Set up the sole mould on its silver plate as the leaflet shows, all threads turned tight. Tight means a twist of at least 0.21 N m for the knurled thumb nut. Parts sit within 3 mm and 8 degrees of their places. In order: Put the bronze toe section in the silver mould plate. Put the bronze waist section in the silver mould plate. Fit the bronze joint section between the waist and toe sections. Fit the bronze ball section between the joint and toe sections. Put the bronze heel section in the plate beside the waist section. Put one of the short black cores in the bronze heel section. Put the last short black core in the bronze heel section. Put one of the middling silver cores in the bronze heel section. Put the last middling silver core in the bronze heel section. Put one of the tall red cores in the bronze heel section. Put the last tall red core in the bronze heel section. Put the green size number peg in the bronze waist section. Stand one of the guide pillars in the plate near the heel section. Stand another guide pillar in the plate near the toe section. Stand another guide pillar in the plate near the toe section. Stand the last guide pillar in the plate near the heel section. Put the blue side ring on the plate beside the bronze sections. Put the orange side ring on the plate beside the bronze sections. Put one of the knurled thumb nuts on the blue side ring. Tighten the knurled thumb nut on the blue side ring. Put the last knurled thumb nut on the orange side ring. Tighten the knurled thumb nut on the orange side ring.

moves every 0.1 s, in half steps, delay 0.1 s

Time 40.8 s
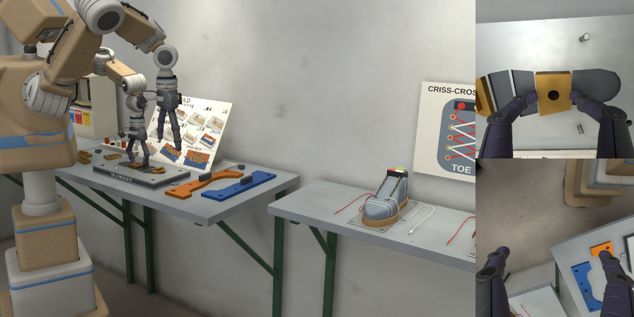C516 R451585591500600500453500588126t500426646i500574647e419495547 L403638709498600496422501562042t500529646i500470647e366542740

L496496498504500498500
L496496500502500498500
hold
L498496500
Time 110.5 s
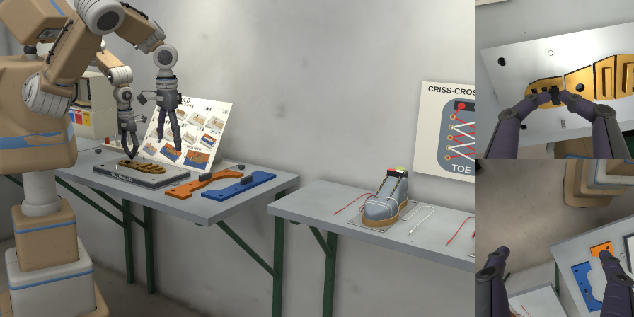C516 R451585591500600500453500588126t500426646i500574647e419496547 L395630717505600501571497429009t500513644i500488644e356533747

hold
hold
L498502500500500502500
L496508500
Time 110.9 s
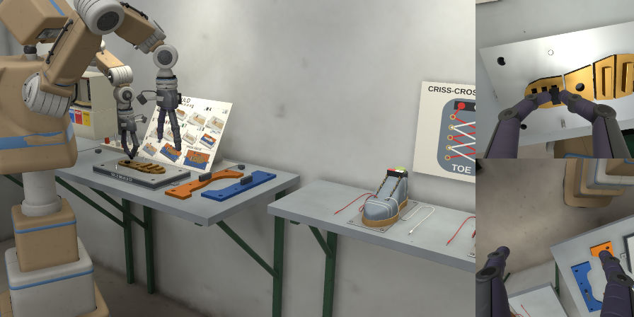C516 R451585591500600500453500588126t500426646i500574647e419496547 L395630717505600500571497429009t500513644i500488644e356533748

L496510500
L498510500
L498508498
L498506498
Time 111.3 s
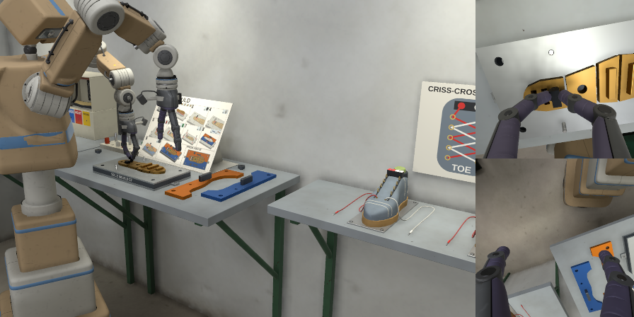C516 R451585591500600500453500588126t500426646i500574647e419496547 L395633717504600500571497429009t500513644i500488644e357535747

hold
L498500500
hold
hold
L498500500
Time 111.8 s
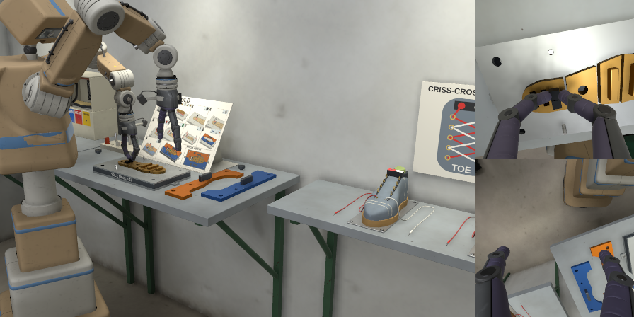C516 R451585591500600500453500588126t500426646i500574647e419496547 L395634717504600500571497429009t500513644i500488644e357536747

L498504500
L498504500
L498504500
hold
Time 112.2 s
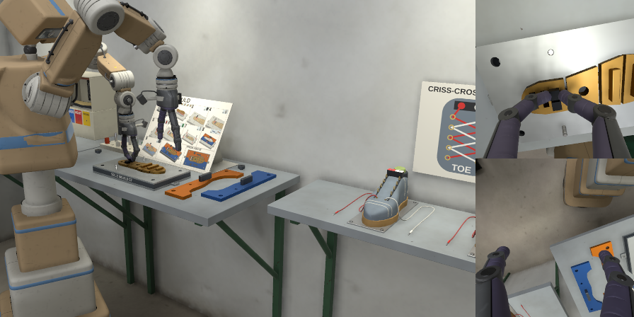C516 R451585591500600500453500588126t500426646i500574647e419496547 L395635717504600500571497429009t500513644i500488644e357537747

hold
hold
Lt500490496i500516493
Lt500500499i500501500
Lt500502500i500498500
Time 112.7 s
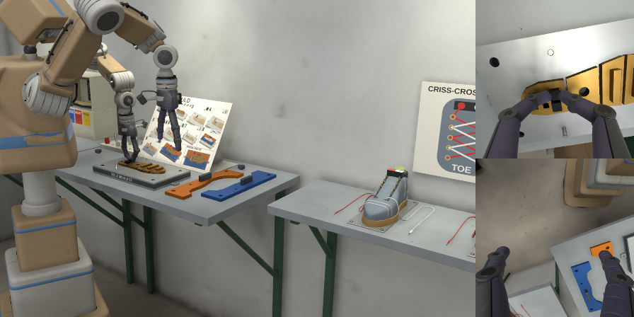C516 R451585591500600500453500588126t500426646i500574647e419496547 L395635717504600500571497429010t500514644i500488644e357537747

Lt500502500i500497500
hold
Lt500501500
Li500499500
